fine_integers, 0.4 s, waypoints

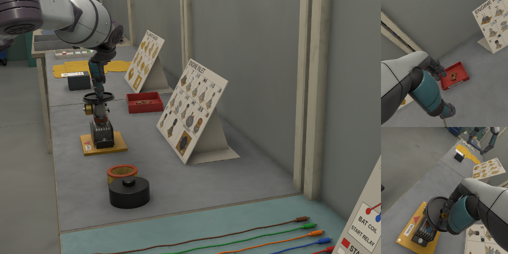R 593 -108 202, -2 -1 -100, 0 100 -1, 4, tips 22 42 153, 24 77 154, 9 55 79. L 614 336 306, 0 0 -100, -100 5 0, 80, tips 21 -8 153, 34 -108 155, 9 -108 154. Base. Camera 382 -1827 628, 28 91 -31, 95 -31 -3
59283,-10830,20182,73,-31232,232,412,2151,4175,15271,2404,7711,15442,852,5544,7860,61410,33646,30562,21656,-22743,-70,7964,2113,-819,15333,3358,-10819,15454,912,-10828,15443,0,0,0

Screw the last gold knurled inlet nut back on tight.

59219,-10780,20121,-4324,-31003,-111,677,2181,3941,15280,2416,7934,15453,852,5548,7854,61462,33631,30514,21663,-22744,-97,7954,2117,-793,15330,3409,-10831,15450,911,-10842,15446,6,-12,-2
